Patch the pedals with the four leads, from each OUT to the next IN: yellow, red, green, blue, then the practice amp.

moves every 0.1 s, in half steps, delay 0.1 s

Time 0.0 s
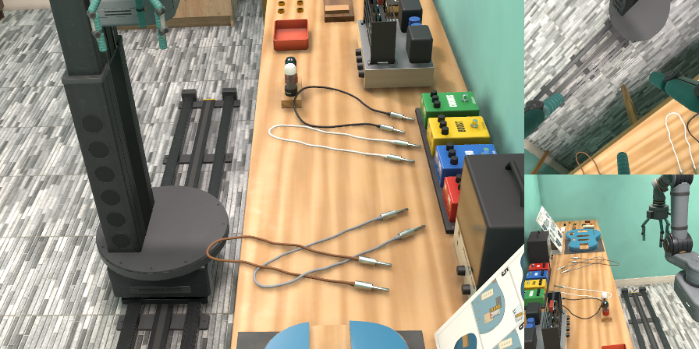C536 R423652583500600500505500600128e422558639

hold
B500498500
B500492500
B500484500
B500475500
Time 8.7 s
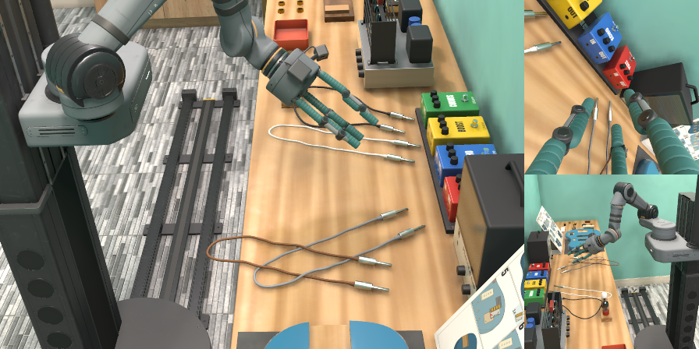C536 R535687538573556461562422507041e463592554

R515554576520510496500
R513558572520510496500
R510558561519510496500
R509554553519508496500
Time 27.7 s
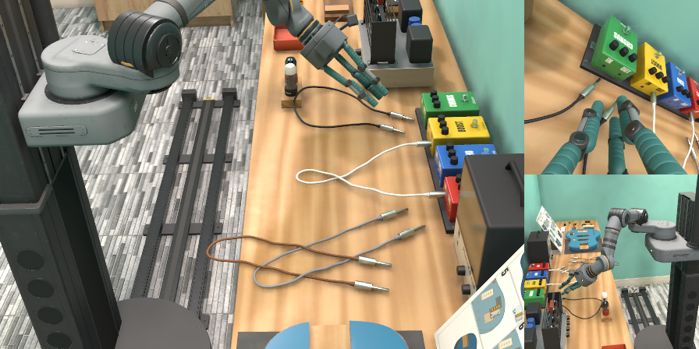C536 R552702599569562463555422470024e478613594

R495522534500508498500
R496514516
hold
R500500500
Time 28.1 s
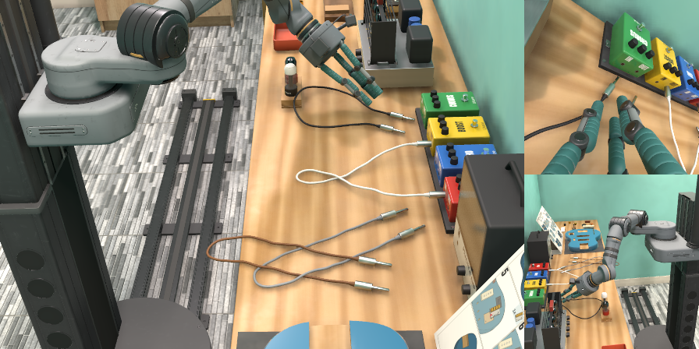C536 R551707608566562458552421466024e478620603

hold
R504502500
R521504494
R540510486
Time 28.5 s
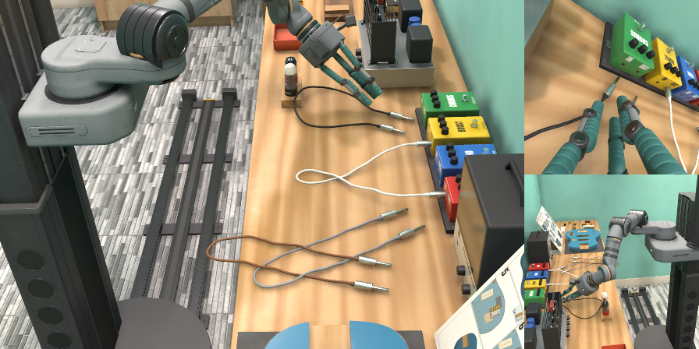C536 R551707608567562458552422466024e478620603

R544524484
R535536487500498500500
R519532494e511534493
R506522499
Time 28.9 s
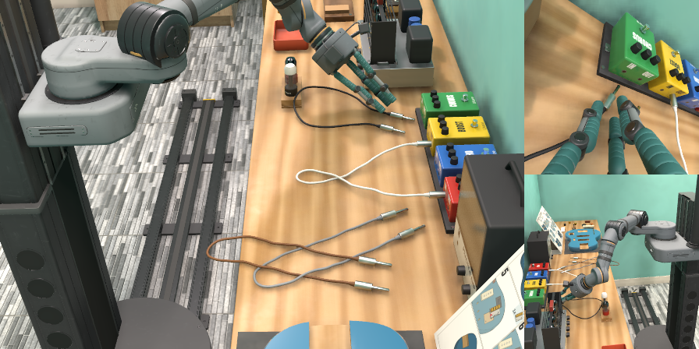C536 R560713604566562458552422467024e484627602

R500510500
R500506500500500500476
R500506502
R500508502
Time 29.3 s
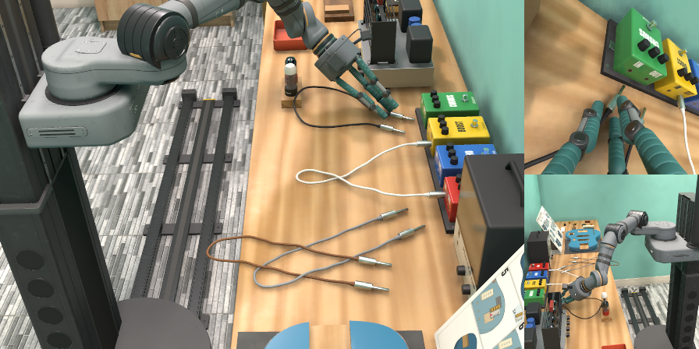C536 R560715604567562459552421467023e484629602

hold
hold
hold
hold
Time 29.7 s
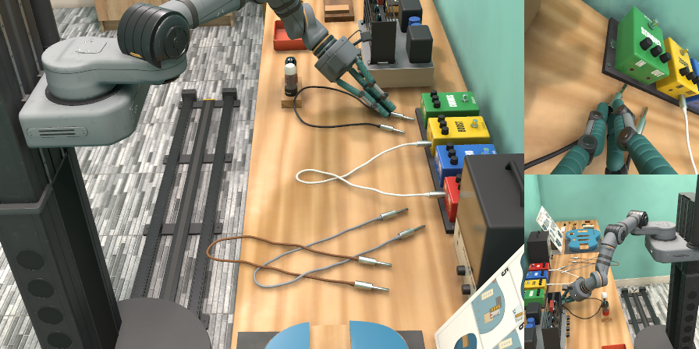C536 R560716605567562458552421467010e484629602

hold
hold
hold
hold
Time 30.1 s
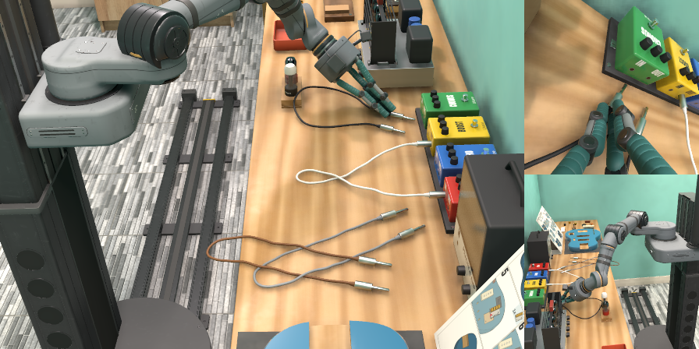C536 R560716605567562459552421467009e484629602

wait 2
R496484498
R492464495
R489442487
R487436473
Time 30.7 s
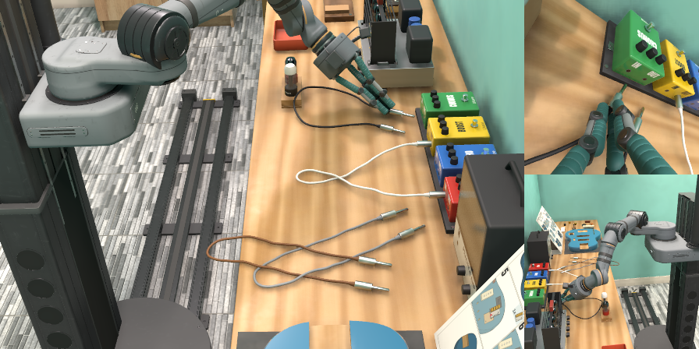C536 R559711604567562459552422467009e483622600

R488452442500498500500
R490476415498494500500e487460426
R492494399498490502500
R492500397500486502500
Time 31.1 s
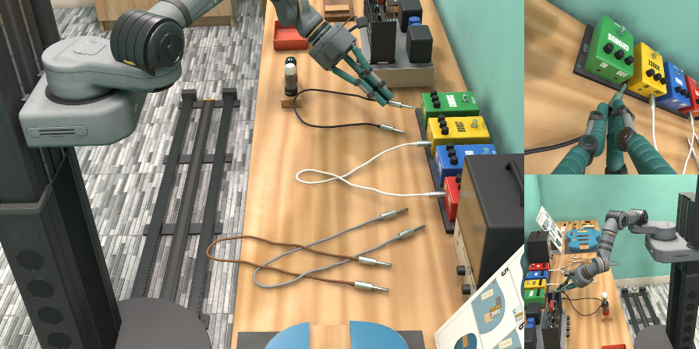C536 R556702590569562461553421469009e480612586

R492500401500486500500
R492500401500486500500
R494500401500486502500
R494502399500486502500
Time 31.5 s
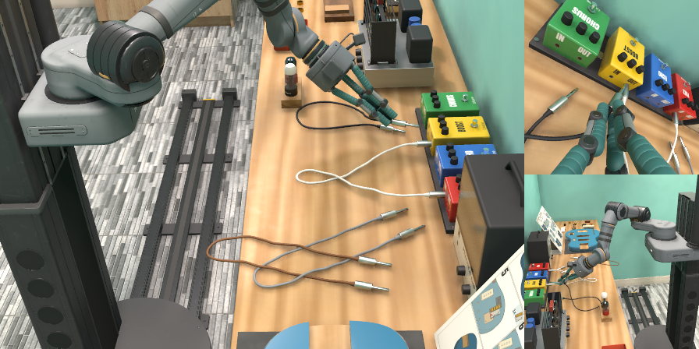C536 R555702571572562468556421475009e477608571

R492502399500486500500
R492500399500486500500
R492500401500484500500
R492500401500484500500
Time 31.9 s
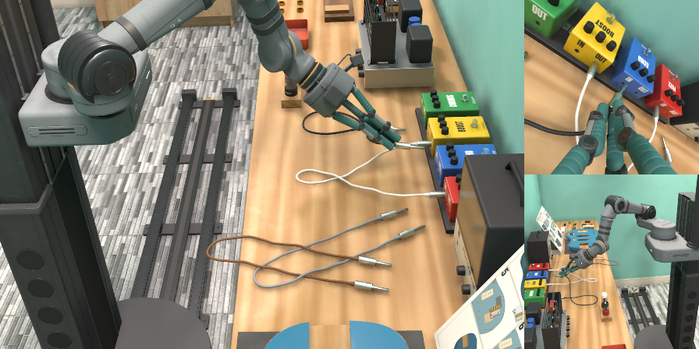C536 R553702549575562476559421481009e474604552

R492500401500484500500
R494500401500484500500
R494500399500486500500
R494504401500486500500
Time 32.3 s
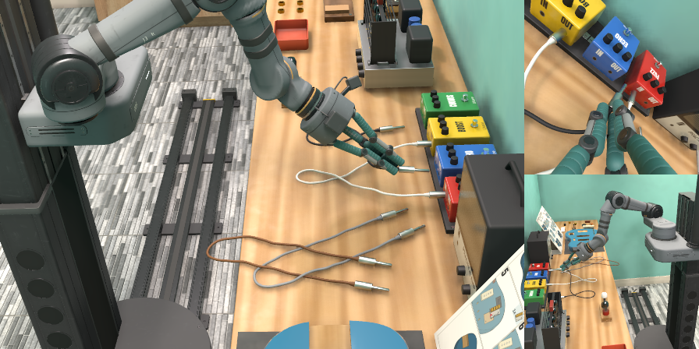C536 R551702527577562485561421488009e470603532

R500516420500484500500
R508528440500484500500
R512530465500488500500
R510526483500492500500e502528476
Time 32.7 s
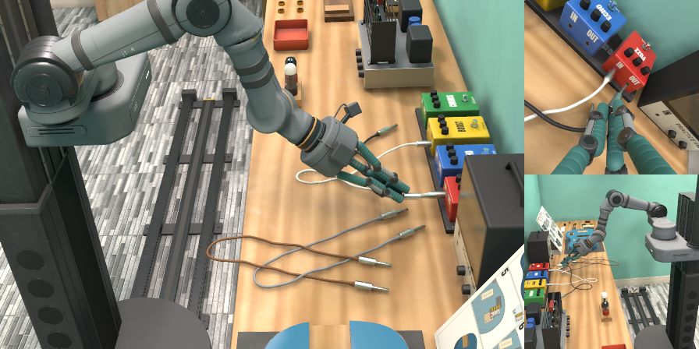C536 R551707509578562494562422495009e469608512

R505514494
hold
hold
hold
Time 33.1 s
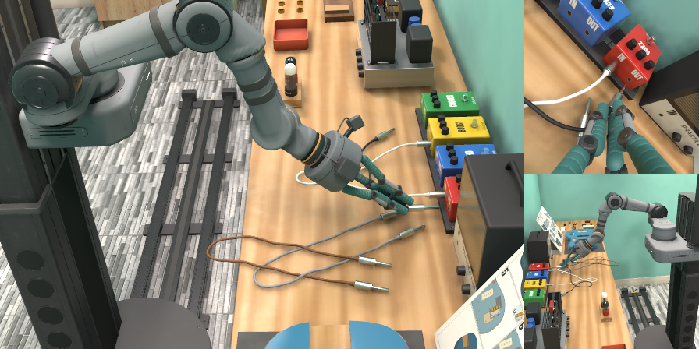C536 R552709507578562496562421496009e469610511

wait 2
R502500500
R510502499
R518502500
R518502498
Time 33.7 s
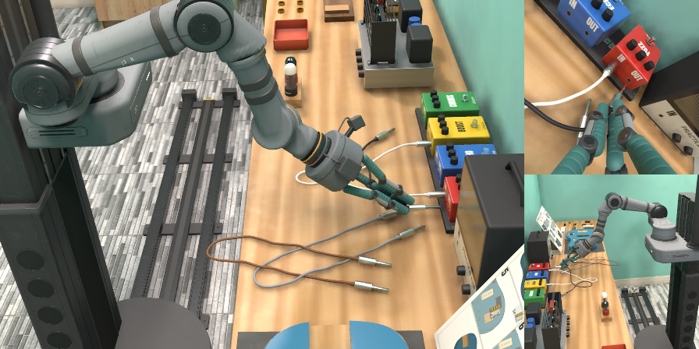C536 R553709507578562496562422497009e470611511

R516500498
R514500499
R516500500
R510500499
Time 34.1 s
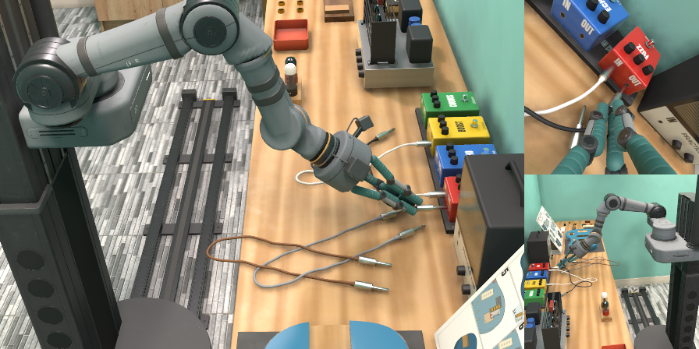C536 R557710507578562496562422496009e472612511

hold
R500498500
hold
hold
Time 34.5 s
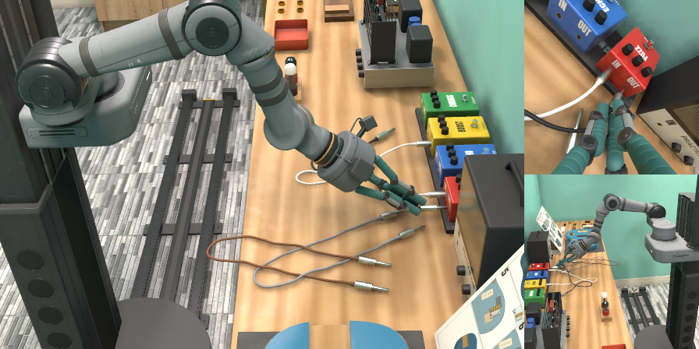C536 R558710507578562496562422496009e472612511

hold
R500500500
R508500499
R520498498
R530498499
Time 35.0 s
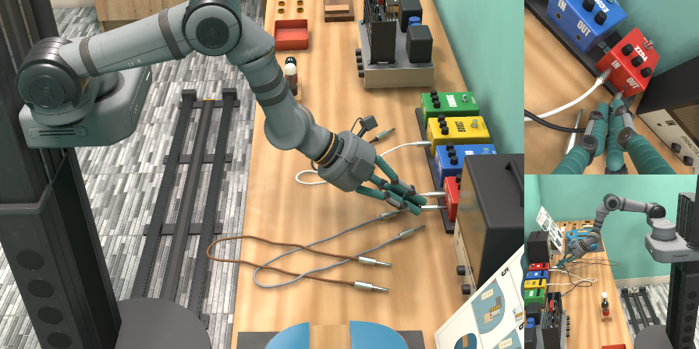C536 R559710507578562496562422496009e473612511

R538496498
R540494498
R542496498
R534494499
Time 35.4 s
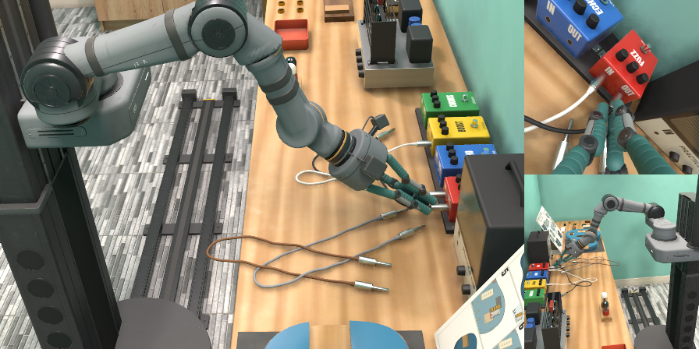C536 R563710507577564496564423496009e476613510

hold
R528494499
R518496500
R510496501
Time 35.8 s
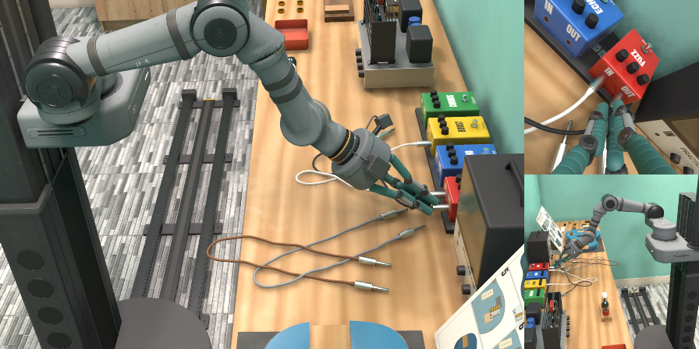C536 R563709507576564496564423496009e476613511

R502498500
R498498502
hold
hold
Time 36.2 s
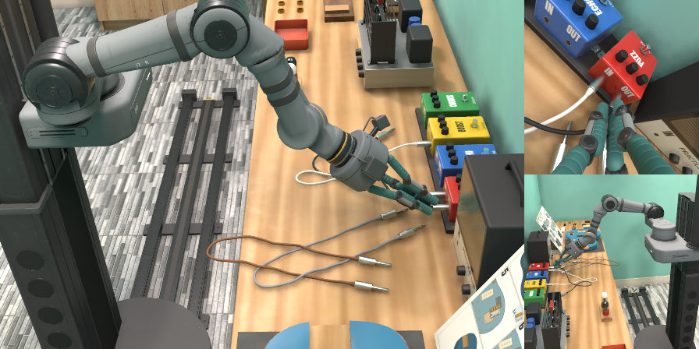C536 R563709507578562496562422497009e475613511

R500496500500500500515
R500490500
R494478501
R487468507
